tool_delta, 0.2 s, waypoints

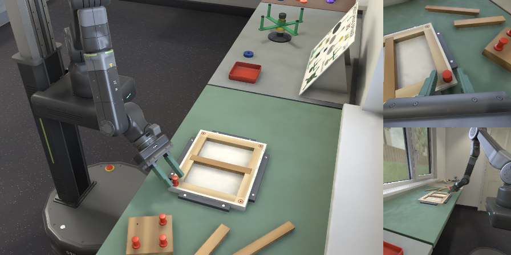R -57 816 821, 61 64 -47, -61 0 -79, 40. Base. Camera 856, 0 61 79, 100 1 0

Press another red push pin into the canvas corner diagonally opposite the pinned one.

R500500500 B500500500
